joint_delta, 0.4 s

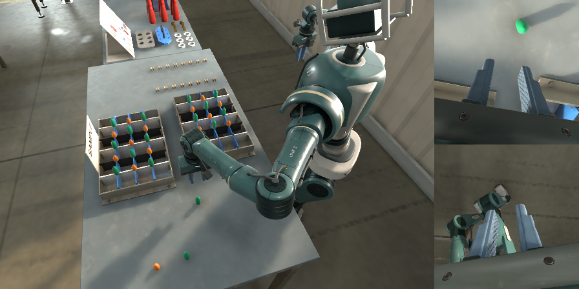R joints 117 97 -105 138 -83 101 64, 267 -358 171, 0 0 -100, -38 -93 0, 24. L joints 56 100 -66 117 -89 79 -23, 311 463 99, 0 -1 -100, 65 76 -1, 32. Torso joints 411. Base. Camera -28 860 898, 35 -54 -76, -84 -54 0

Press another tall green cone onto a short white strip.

R500500500500500501500500 L477545432467500410422500 B500500500
